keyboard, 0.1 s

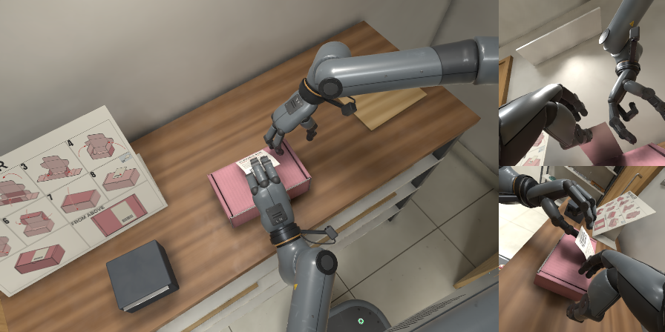R 53 749 468, 11 99 -3, -95 9 -30, 64, tips 17 7 123, 27 86 125, 6 90 125, -13 40 67. L -20 700 370, -29 33 90, 26 93 -26, 25, tips 16 -24 124, 25 -66 124, 6 -65 124, -13 -40 67. Base. Camera 858, -7 88 48, 100 7 0

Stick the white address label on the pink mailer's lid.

R> a5 r6 s2 x1 middle 0 -1 0 L> d1 f5 s3
